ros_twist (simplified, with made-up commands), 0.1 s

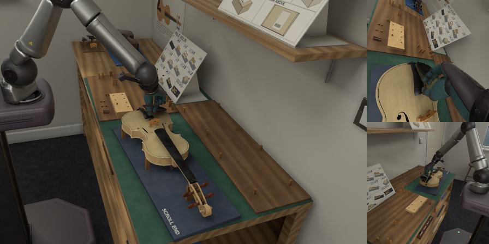R 514 -125 138, 0 0 -100, 60 80 0, 12, tips 16 33 124, 24 61 126, 6 61 125, -10 41 66, -21 39 59. Base. Camera 150 -1195 775, 37 77 -52, 92 -39 8

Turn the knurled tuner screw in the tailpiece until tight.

twist: {linear: {x: 0.002, y: -0.001, z: -0.004}, angular: {x: -0.02, y: -0.01, z: 1.90}}
gripper: {position: 0.013}
thumb: {thumb_x: 0.000, thumb_y: 0.000, thumb_z: 0.000}
index: {index_x: 0.000, index_y: 0.000, index_z: 0.000}
middle: {middle_x: 0.000, middle_y: 0.000, middle_z: 0.000}
ring: {ring_x: 0.000, ring_y: 0.000, ring_z: 0.000}
little: {little_x: 0.000, little_y: 0.000, little_z: 0.000}
cmd_vel: {linear: {x: 0.000, y: 0.000}, angular: {z: 0.00}}
